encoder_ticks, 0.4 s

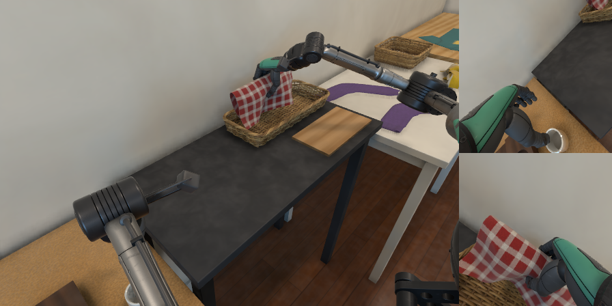R joints 77 68 -43 95 49 -71 40, 649 -433 960, 23 -8 -97, 92 -32 24, 22, tips 15 23 124, 21 60 125, 4 59 124, -12 57 122, -28 65 109. L joints 108 45 -79 77 91 -66 -4, 676 194 948, 0 -1 -100, -82 57 -1, 72, tips 15 -3 125, 21 -91 125, 4 -90 125, -12 -91 122, -28 -92 108. Torso joints 145. Base. Camera 378 420 1396, 33 -71 -61, -91 -41 -2
2924,2820,1558,3132,2602,1236,2505,22,15,23,124,21,60,125,4,59,124,-12,57,122,-28,65,109,3273,2563,1154,2919,3085,1296,2008,72,15,-3,125,21,-91,125,4,-90,125,-12,-91,122,-28,-92,108,145,0,0,2048

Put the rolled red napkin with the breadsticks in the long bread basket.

2849,2932,1582,3149,2648,1353,2489,0,16,34,123,20,54,124,4,56,123,-12,53,121,-27,64,109,3273,2563,1154,2918,3085,1296,2007,72,15,-3,125,21,-91,125,4,-90,125,-12,-91,122,-28,-93,108,145,0,0,2048
